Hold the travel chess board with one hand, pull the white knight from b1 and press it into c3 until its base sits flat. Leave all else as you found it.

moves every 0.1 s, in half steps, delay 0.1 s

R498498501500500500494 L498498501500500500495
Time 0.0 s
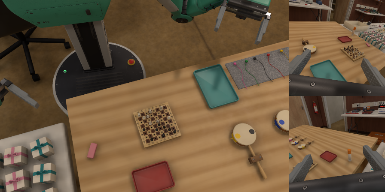C564 R432612288584515448448495414110e352685345 L565627363464523410407496536110e541686452

R501506502498496501500 L493492494502498499500
R508516503496490500482 L485484484508496499486
R527526503494480502500 L474478471516492498500
R551530504493470505487 L467474459525486499489
R566532505490464508500 L461474455529484497500
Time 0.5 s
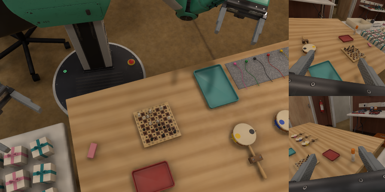C564 R436616288589515457458491410081e351686346 L562624358468531410405493532085e546683453

R569532508490464508487 L457476454529484497490
R567530508491464510500e524486474 L455480455529482497500
R567530508492464512486e531482469 L451484457531482497489
R566530509492464514500e531476463 L448490458532484499500
R563530508492464514487e533472462 L446496461532484499489
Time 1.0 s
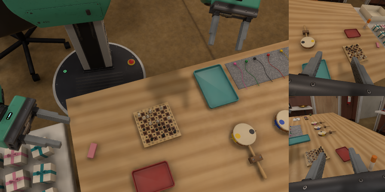C564 R455625289597522487491481402051e356682340 L550619345482556419402489514063e569662451

R563530508493464515500e538468460 L445504463530482499500
R561532509494464517486e542464458 L444510466529482497489
R557532510494466517500e544462459 L443518468531484497500
R555532509494466519487e547460461 L442522471532484499490
R555532509496466519500 L443530475530484499500
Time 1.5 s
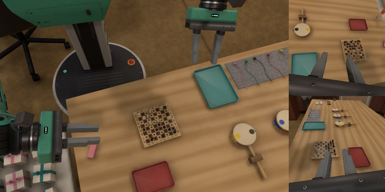C564 R474635291590538519529477407011e368672328 L534623335496579438401490493031e591611437

R553530510499466520489 L446536478530484499491
R550530509500468522500 L448542481532484499500e480322409
R549532509500468522500 L447546486532482499500e463348392
R547534512500468522500 L448552488530482499500
R545534513500468522500 L451558489530484499500
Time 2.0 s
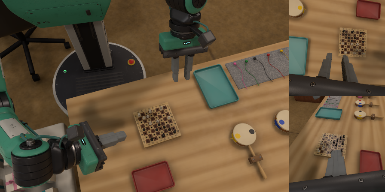C564 R487643293574552542557485419000e380662320 L522634330505592461403496477022e587573418

R542534514502468521500 L455568489523488500500
R537538514503470520500 L459578488515494501500
R529534515502476516500 L470568490
R518526513501484513500 L485548495
R506514510500492506500 L494524500498500501500
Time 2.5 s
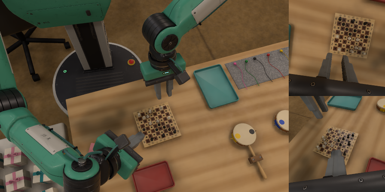C564 R497653296551561560577498437000e397649316 L512653326508597476405500469022e575559391

hold
hold
R498498501 L498498501
hold
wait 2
R497496503 L496496501e503506497
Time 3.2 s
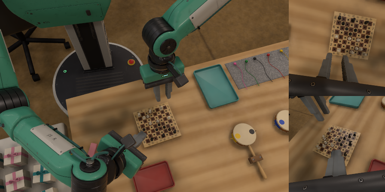C564 R497655297548562562579500438000e400647317 L512655326508597475405500469022e575560389

hold
hold
R499498503
R507500512 L497504497
R515506522 L495514491500498500497
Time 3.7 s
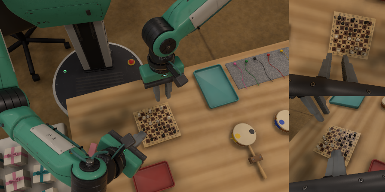C564 R497654297548562561579500438000e400647317 L512655326508597475405500469022e576560389

R517524528500498500500 L495528491
R516542524 L498540494
R508548516 L499542498500498500500
R504544509 L498536501
R498532505 L496524501
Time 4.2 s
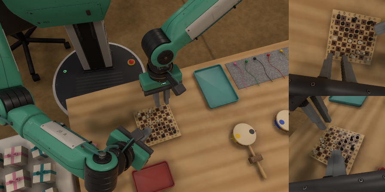C564 R502663302548562562579500439000e401652320 L512664324508597476405500468019e574563381

R498520501 L496514501
R498514501 L499508503
R499514503 L499506503
hold
R496510501
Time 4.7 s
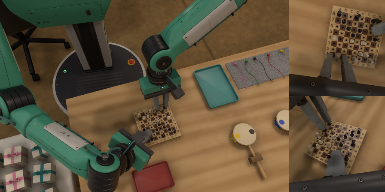C564 R502668302548562562579499439000e401653321 L512667325508597475405500468019e574565380

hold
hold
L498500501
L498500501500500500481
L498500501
